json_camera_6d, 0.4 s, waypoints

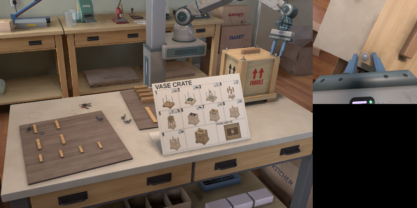R 639 -270 1724, -23 96 18, -76 -29 58, 36. Base. Camera 776, 1 -90 -44
{"arm": {"position": [0.639, -0.270, 1.724], "rotation": [-0.604, 0.006, -0.797, -0.764, -0.289, 0.577], "gripper": 0.036}, "base": [0.000, 0.000, 0.000]}

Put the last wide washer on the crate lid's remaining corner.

{"arm": {"position": [0.616, -0.301, 1.701], "rotation": [-0.535, 0.043, -0.844, -0.822, -0.258, 0.508], "gripper": 0.036}, "base": [0.000, 0.000, 0.000]}
